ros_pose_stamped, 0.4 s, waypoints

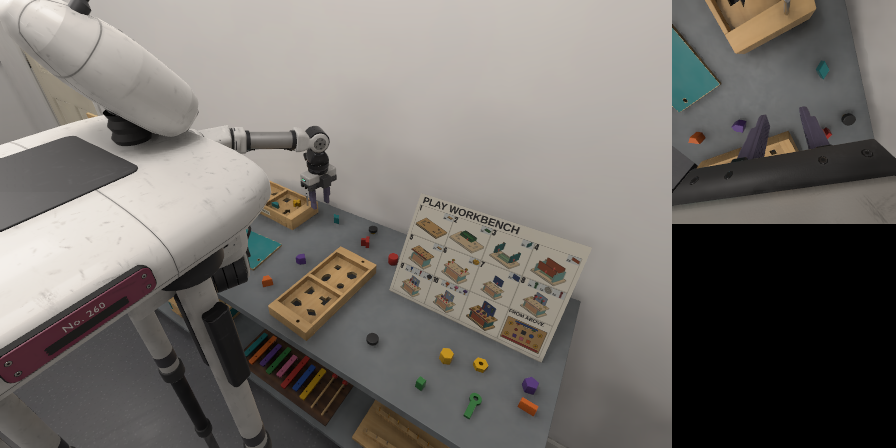R 730 133 965, 0 0 -100, 97 -24 0, 43. Base. Camera -55 -526 1651, 63 48 -61, 59 -81 -3
pose: {position: {x: 0.7301, y: 0.1327, z: 0.9645}, orientation: {x: -0.788, y: -0.615, z: 0.001, w: 0.000}}
gripper: {position: 0.0429}
base: {forward: 0.0000, left: 0.0000, turn_left: 0.000}

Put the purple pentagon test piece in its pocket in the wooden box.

pose: {position: {x: 0.6827, y: -0.0136, z: 0.9647}, orientation: {x: -0.835, y: -0.550, z: 0.003, w: 0.001}}
